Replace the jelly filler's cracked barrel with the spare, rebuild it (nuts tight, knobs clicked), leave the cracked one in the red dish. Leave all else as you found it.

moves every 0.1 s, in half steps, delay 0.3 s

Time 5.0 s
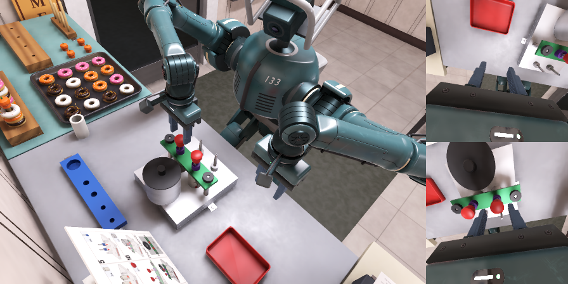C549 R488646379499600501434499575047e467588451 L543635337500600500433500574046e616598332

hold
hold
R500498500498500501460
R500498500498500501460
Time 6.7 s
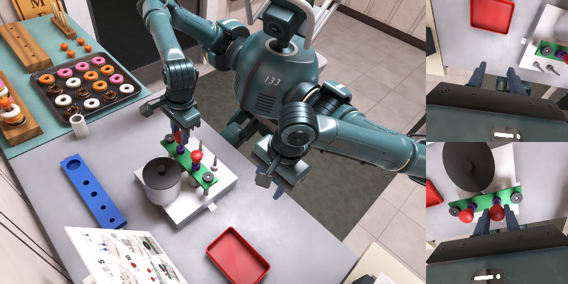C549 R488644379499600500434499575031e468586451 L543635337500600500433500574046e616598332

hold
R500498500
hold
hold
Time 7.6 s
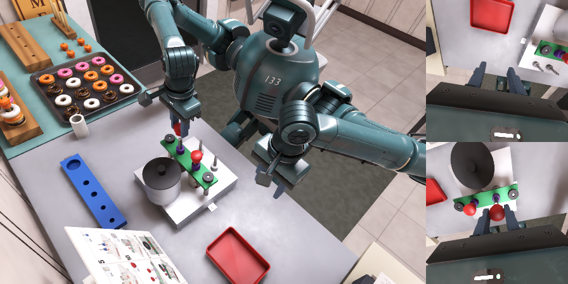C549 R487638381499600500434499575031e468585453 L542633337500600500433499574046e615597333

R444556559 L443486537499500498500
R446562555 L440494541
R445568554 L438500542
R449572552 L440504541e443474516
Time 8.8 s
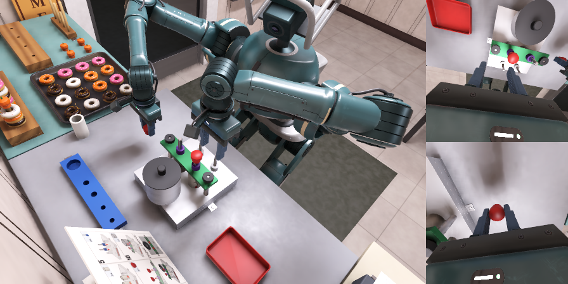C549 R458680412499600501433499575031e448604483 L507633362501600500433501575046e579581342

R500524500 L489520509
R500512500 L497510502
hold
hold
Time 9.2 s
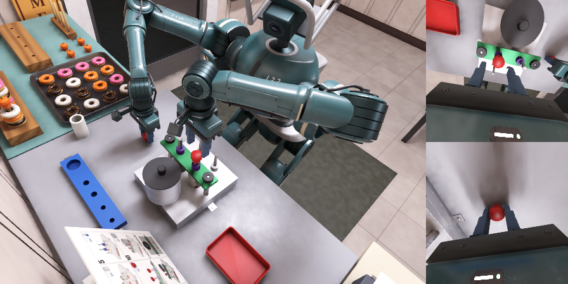C549 R457689413499600500433499574031e447608483 L501638366500600500433501575046e573582344

L500512500
L499526503499500503500
L499540503
L501546502
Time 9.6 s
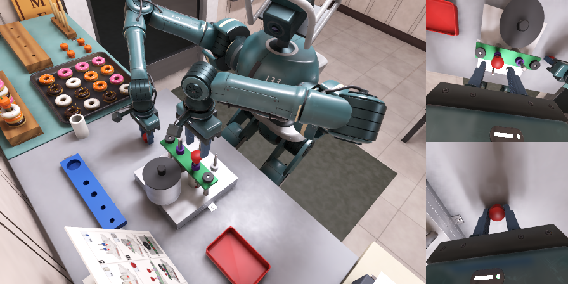C549 R457689413499600500433499574031e447608483 L501640366500600500433500575046e572582343

L500538500e495506496
L500524500
L500510500
hold
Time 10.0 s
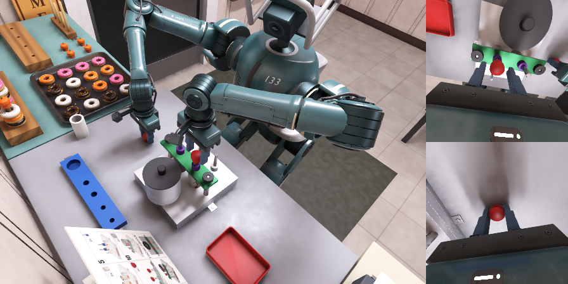C549 R457689413499600500433499574031e447608483 L501648367499600499433500575046e572585342

hold
R500504500500500500516 L500500500500500500460
L500500500500500500460
L500500500500500500460
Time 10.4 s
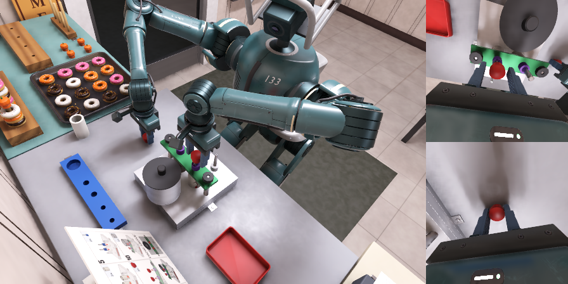C549 R457689413499600500433499574031e447608483 L501650367499600499433500575046e572585342

L500498500500500500465
hold
R500498500
R500496500 L500494500
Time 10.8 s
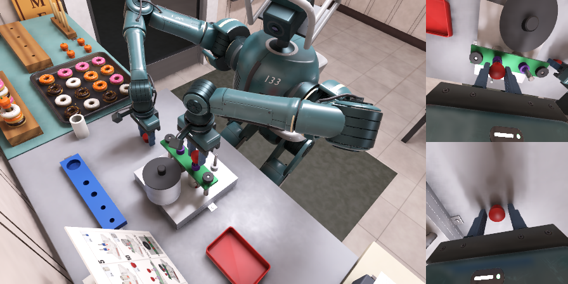C549 R457690413499600500433499574047e447608482 L501650367499600499433500575031e572585341

R500494500 L500486500
R500490500 L498478501
R500484500 L500472500
R500480500 L500470500
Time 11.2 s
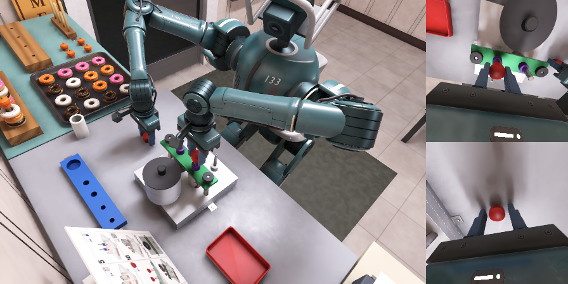C549 R457689413499600500433499574047e447607483 L501648367499600499433500575030e572585342

R500478500 L500464500
R503480501 L501458502
R500490500 L500476500
R500496500 L499486498
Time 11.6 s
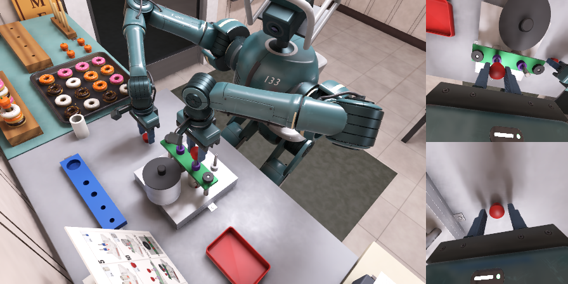C549 R457685413499600500433499574047e447606484 L501642367499600499433500575030e573583343

R500498500
hold
hold
hold
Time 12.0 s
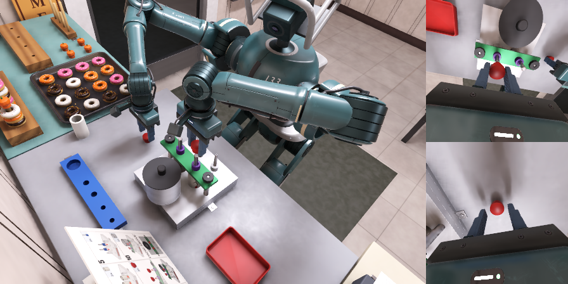C549 R457683413499600500433499574047e448606484 L501639367499600499433500575030e573582343

hold
R502486499500500500492 L507490496
R504468495 L516484488e521492500
R513446486 L539498476e541500488
R523430476 L557524463e558514472
R531426469 L567544455e567526464
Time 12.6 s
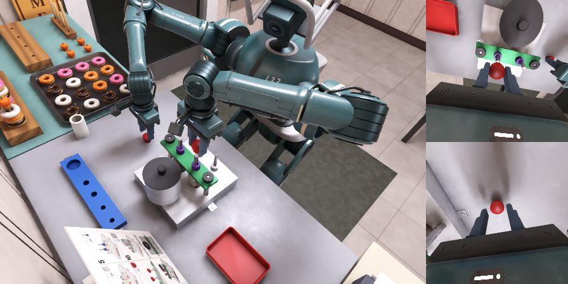C549 R457680413499600500433499575039e448604484 L502637366499600499433500575030e575582343

R535428464 L568556455e567532464
R537430461 L566564458e566538467
R541434459 L563568460e561540470
R543438458502500499500 L559574462e556544473
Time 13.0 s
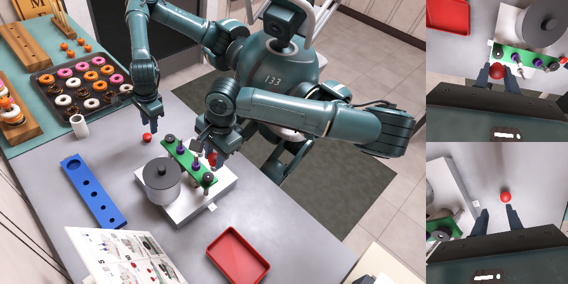C549 R463665406499600500433499575039e451597479 L515645357499600499433500575030e589586336

R543440455 L556576464
R546442451 L552580466502502499500e552564473
R549446449e538470449 L548582471e545570474
R550452446 L541586475e538572478
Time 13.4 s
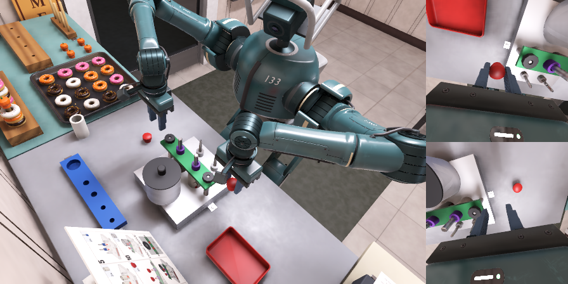C549 R472651397499600500434499575039e457590470 L528661348499600499433500574030e601596330

R550460446 L532586480
R544478452 L521572488
R538496462 L509552495e501530493
R524514477 L502534499e501526493
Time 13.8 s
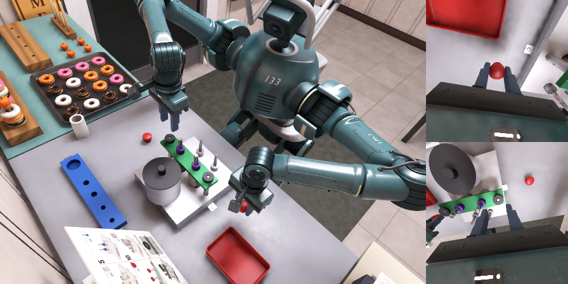C549 R482640385499600500434499575039e465585458 L537679342499600500434500575030e610611325

R509522488 L500524500e495520496
R501516497 L498512501
hold
hold
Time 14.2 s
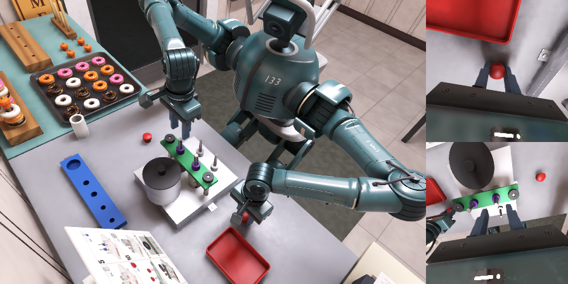C549 R488642379499600500434499575039e468586452 L538688341499600499434500575030e610616324

L500506500
R499504498
R499522498
R499544498
R500564500
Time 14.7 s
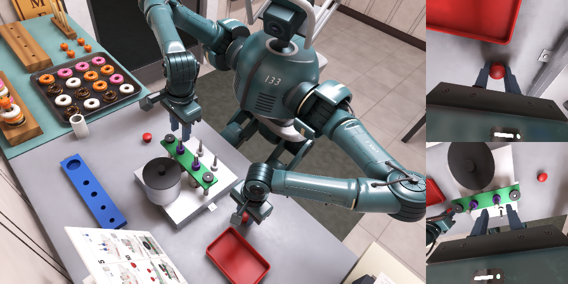C549 R488643379499600500434499575039e468586451 L538688341499600499434500575030e610616324

R500574500e489520492
R499560498
R499538498
R499518498
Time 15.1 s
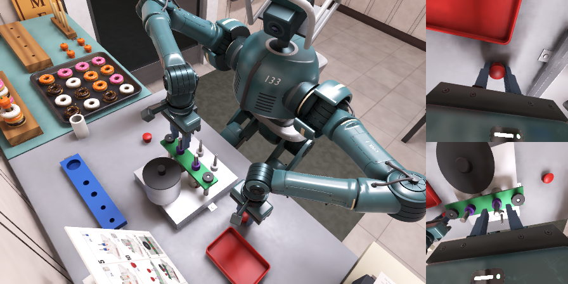C549 R488655379499600500433499575039e466590450 L538688341499600499434500575030e610616324

R500506500
hold
R500500500500500500462 L500506500500500500516
hold
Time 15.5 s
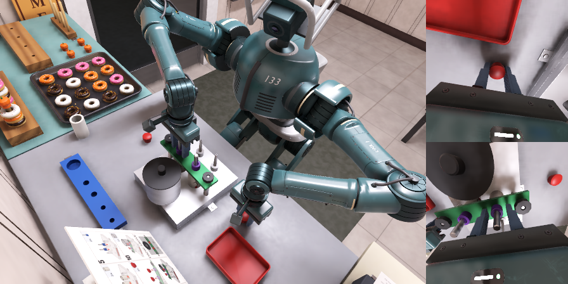C549 R488660379499600500433499575039e465592449 L538688341499600499434500575030e610616324

hold
hold
R500496500 L500496500
R499480498 L500488500
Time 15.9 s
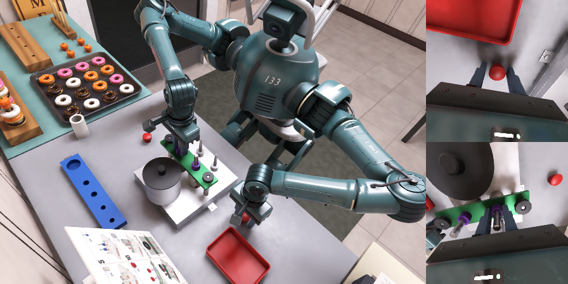C549 R488660379499600500433499575024e465592449 L538689341499600499434500575046e610616324

R500460500 L500476500500500500492
R501442502 L498456501
R500430500 L497438502
R501430502500502500500e517472509 L490430506
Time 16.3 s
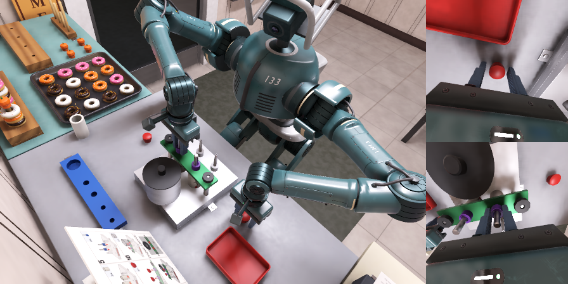C549 R488656379499600500433499575024e466591450 L538686341499600499434500575042e610616324

R500440509500504500500e514474513 L484428509
R500470532500508500500e499480531 L477430513
R499504556500514500500 L471434518
R500534573500518500500 L464436522
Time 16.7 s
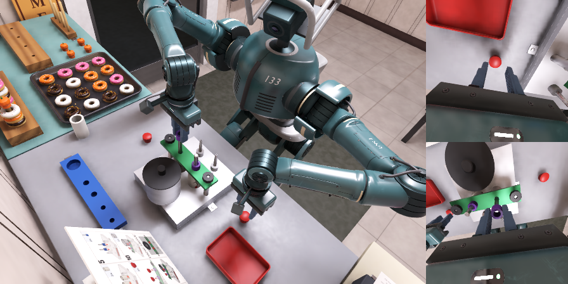C549 R488642380499600500435499576024e468585452 L536672342499600499434500575038e610611325

R501552580502520499500 L463440523e458460510
R501562580502522499500 L457444526e457456513
R500568578500524500500 L454448528
R501572575500522500500 L453452531
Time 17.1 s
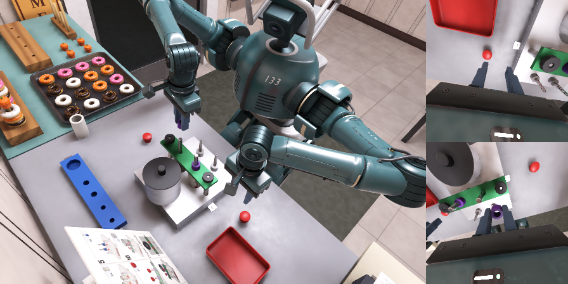C549 R488647394499600500444499583024e463584465 L529658347499600499434500575038e602603327

R502574572500522500500e483510544 L450454533
R502578568500522500500e487510537 L448458534
R500580564500522500500e486516528 L446464535
R500584557502522499500e484520516 L443470537500498500500
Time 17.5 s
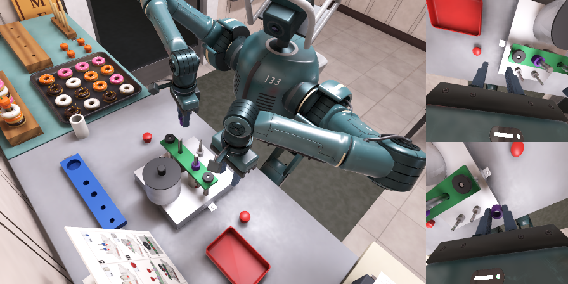C549 R489663411499600500459500591024e459586476 L519647354499600499434500575038e591595330

R500584548500522500500 L443474537
R500570532500518500500 L448486534
R501552513500512500500 L456500527
R499536503 L473510517
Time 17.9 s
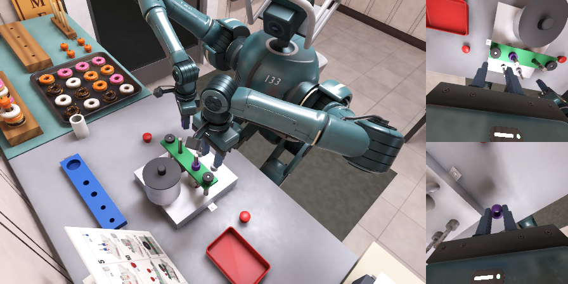C549 R489681423499600500475500597024e455590480 L507640362500600500433500574038e578589336

R500524500 L488514507
R500512500 L497510502
R500504500
hold
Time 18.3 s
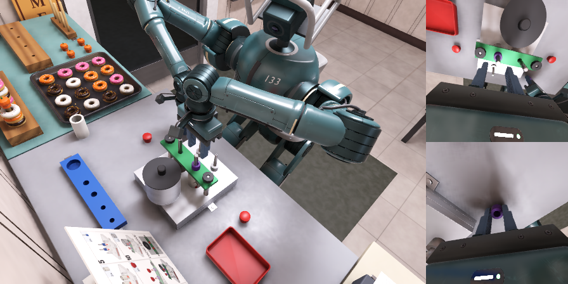C549 R489689425499600500480500598024e454594477 L501641367500600500433500574038e571589338

hold
L500520500
L500544500e500510496
L500566500e496516493
L500574500
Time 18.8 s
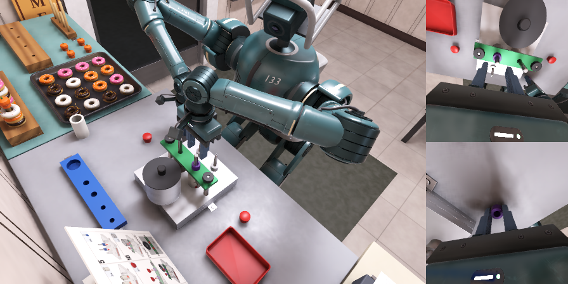C549 R489689425499600500480500598024e453594477 L501642367499600500433500574038e571590338

L500560500
L500538500
L500518500
hold
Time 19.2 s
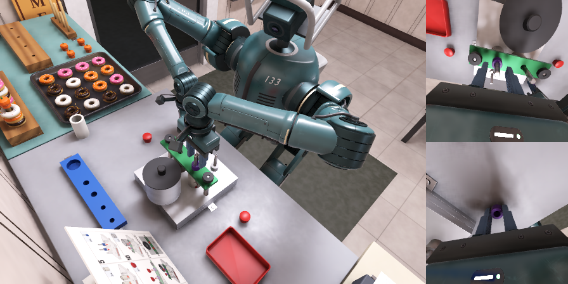C549 R489689425499600500480500598024e454594477 L501656367500600500433500574038e569594336

hold
R500504500500500500514 L500500500498500501462
hold
hold
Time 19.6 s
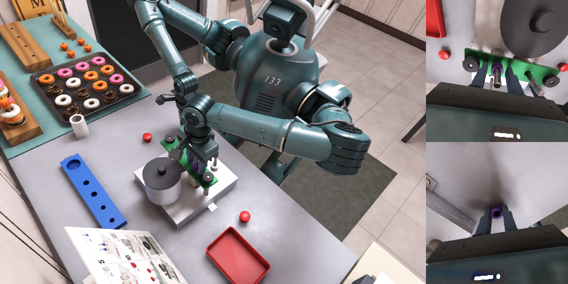C549 R489689425499600500480500598024e454594477 L501659367499600500433500574038e569595335

hold
hold
hold
R500498500 L500496500
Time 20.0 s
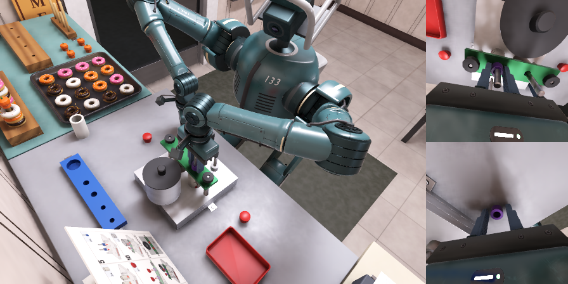C549 R489690425499600500480500598038e453594477 L501659367499600499433500574024e569595335

R500490500 L500480500
R500480500500500500506 L500460500
R499464498500502500500e511478515 L500442500
R497450495500506500500 L500430500
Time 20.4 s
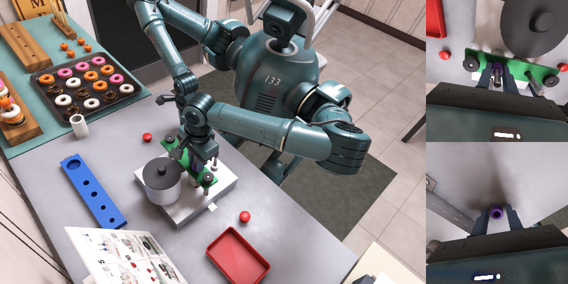C549 R489689425499600500480500598038e454594477 L501657367499600499433500575024e570595336

R497442486500508500500 L502430499500502500500
R494440478500510500500 L506438499e511478512
R492442470500512500500 L529466495502506499500e528486500
R492444465500512500500 L552498491500508500500
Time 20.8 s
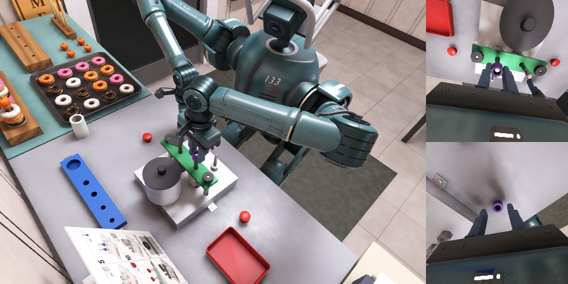C549 R489679424499600500483500599044e456589481 L501644367499600499434500575024e571590338

R492446461501510502500 L571530488500510500500
R491448459501510502500 L580550487502512499500
R489450456500512500500 L580562487501512497500
R488454454499512498500e516484475 L575568487501512497500e568538473
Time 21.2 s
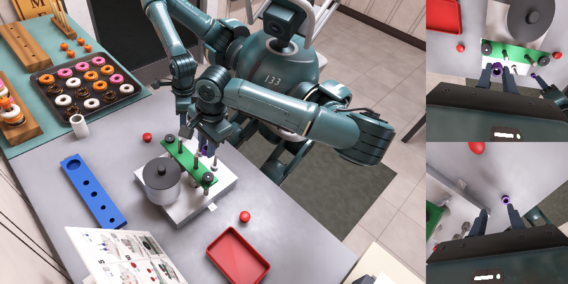C549 R487667416499600500492500600044e459586481 L511642365498600499438500578024e581590335

R487458452500512500500 L571574488500512500500e566538479
R488460450500512500500 L568576489500512500500
R486462446500510500500 L563580490500512500500
R485468444500510500500 L557584491502512499500
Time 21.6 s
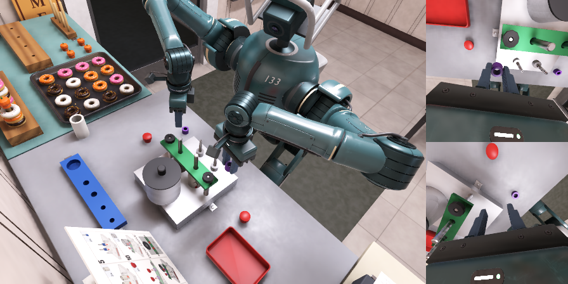C549 R484657407499600500501500600044e462582475 L527656361499600499445500584024e595598329

R486478446500510500500 L549588493502512499500
R489490451500510500500 L538588495500512500500e527542491
R490506462498508501500 L523572496500510500500e513528495
R492518474498506501500 L511552499500506500500
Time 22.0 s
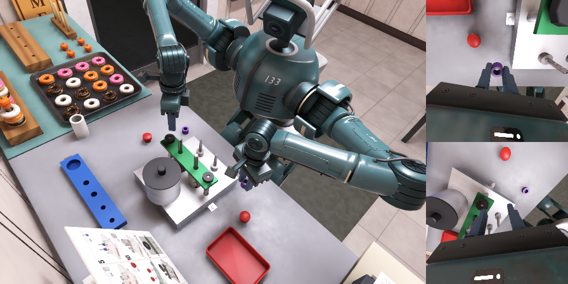C549 R481650395499600501509499600044e464582467 L539675359499600500453500588024e606610325

R495522487500504500500 L504536500
R498518497500504500500 L500524500
R500510500 L500512500
L500504500
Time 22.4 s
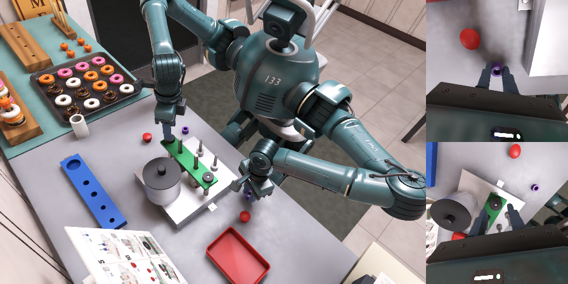C549 R479652389499600501514500599044e465584461 L543687359499600500457500590024e608615324

hold
hold
L500500500500500500500
hold
hold
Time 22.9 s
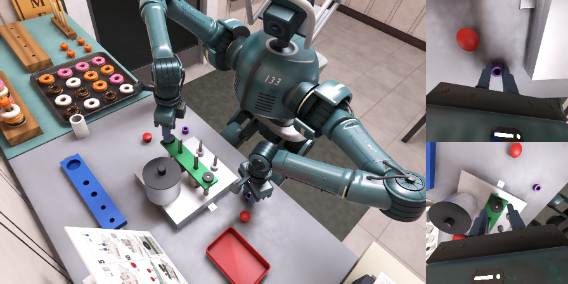C549 R479654389499600500515500599044e465584461 L543688359499600499457500590024e607615324

hold
L500500500500500500514
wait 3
R500500500500516500500 L500498500
R500500500500558500500 L500492500
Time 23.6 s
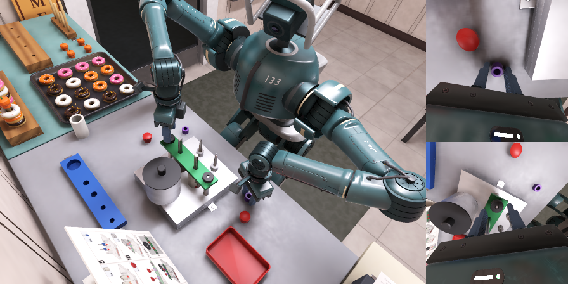C549 R479653389499600500515500599044e465584461 L543688359499600499457500590038e607615324

R502500499500594500500e525474500 L498480501500502500506
R502500499500608500500 L496464500500504500500
R500500500500610500500 L490452499500506500500
R500502500500612500500e535468496 L480444497500508500500
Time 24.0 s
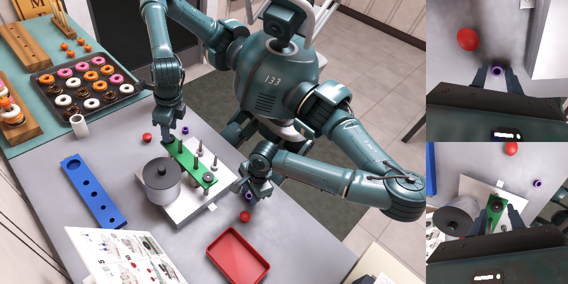C549 R479654389499600500542500591044e468581461 L543687359499600499457500590038e608615324

R500500500500612500500e530474497 L471442498500510500500
R500500500501610502500e518486499 L464444497500510500500
R498500501501610502500e506496499 L459448496500510500500
R500500500498610501500e500500500 L457450497500510500500
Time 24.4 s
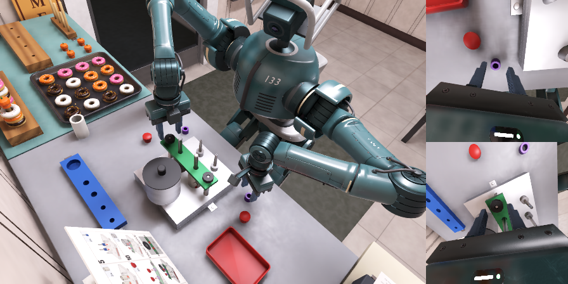C549 R479654389499600500595501531044e474575460 L540676358499600499462500593044e606610325

R500500500498610501500e498500501 L457452497500510500500
R500500500500610500500e502498499 L454454496500510500500
R500500500500610500500e503498498 L451456495500512500500
R500500500500610500500e502500499 L450458496500512500500
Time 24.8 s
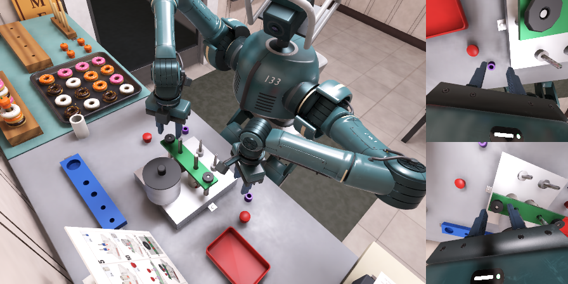C549 R479653389499600500588501452044e475575460 L531665358499600499469500595044e599604326

R500500500500610500500e500500500 L450460496500510500500
R500500500500610500500e496504500 L447464495500510500500
R500500500500610500500e497502499 L450474496498508501500
R500500500500612500500e502500499 L460488498498506501500
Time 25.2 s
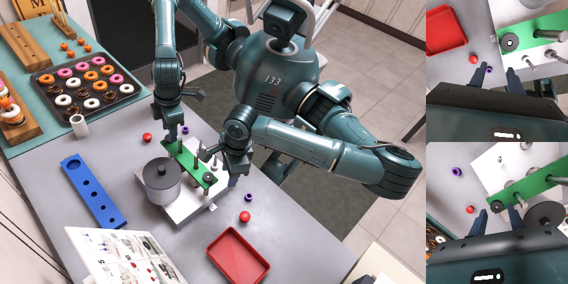C549 R479653389499600500525500403044e475574460 L521655358499600500478500597044e589599328

R500500500500612500500 L471500498500506500500
R502502499500610500500 L485508497
R500500500500592500500 L493510499
R500500500500552500500
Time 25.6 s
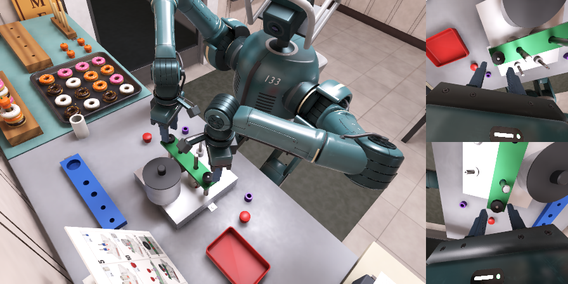C549 R479653389499600500446499416044e476574460 L511651357499600499483501599044e581597331

hold
L500500500500502500500
hold
hold
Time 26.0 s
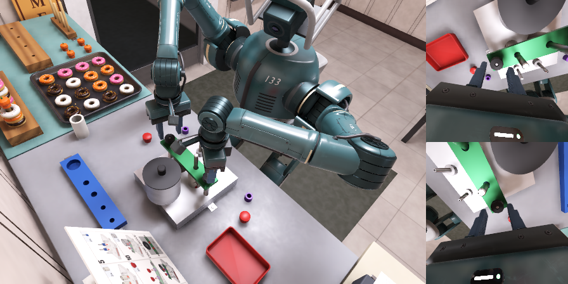C549 R479654389499600500410499455044e481571459 L509652357499600500484500599044e580598330

R498516501 L499516498
R498530501 L499532498
R498534501 L501534497
R500526500 L502526499e501504497
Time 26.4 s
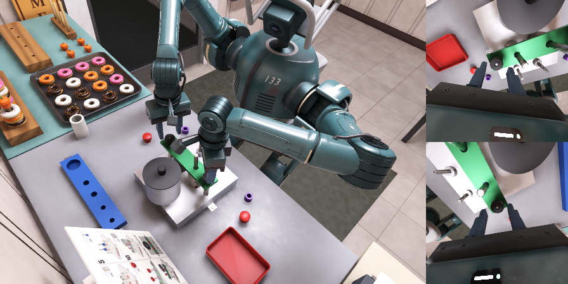C549 R479654389499600500411499455044e481571459 L509652357499600500485500599044e580599330

R501514502 L500516500
R500504500
L500500500
R500500500500500500477 L500500500500500500477
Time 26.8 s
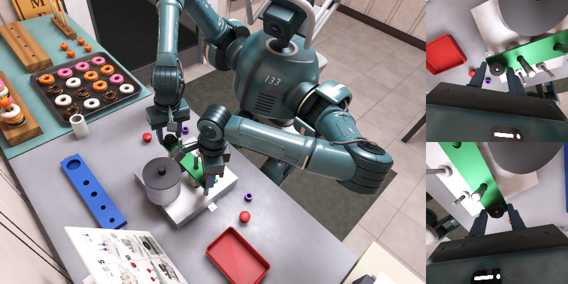C549 R479660389499600500411499455044e480572457 L509659357500600500485500599044e580600329

hold
hold
hold
hold
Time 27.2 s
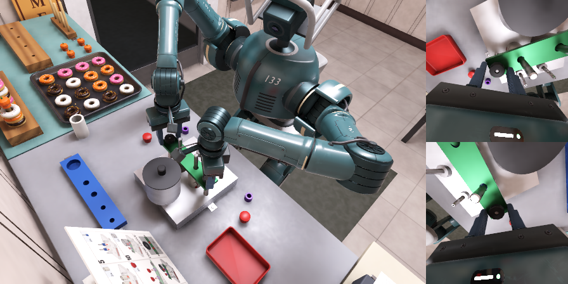C549 R479660389499600500411499455035e480572457 L509659357499600499485500599039e580600329

hold
R500498500500492500500 L500500500500492500500
R500498500500454500500 L500498500498454501500
R500498500500412500500 L500498500498410501500e505480509
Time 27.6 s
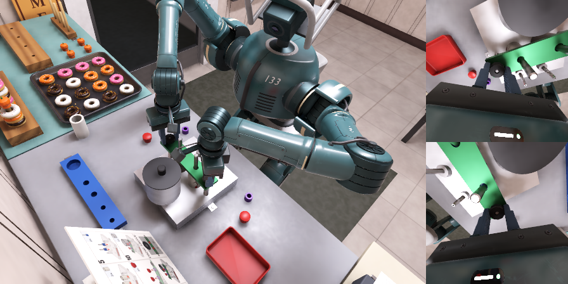C549 R479660389499600500411499455030e480572457 L509659357499600499485500599031e580600329

R500498500500392500500 L500498500498390501500
R500496500500388500500 L502498499498388501500
R500496500500386500500 L502498499498388501500e502474512
R500496500500386500500 L502496499500386500500
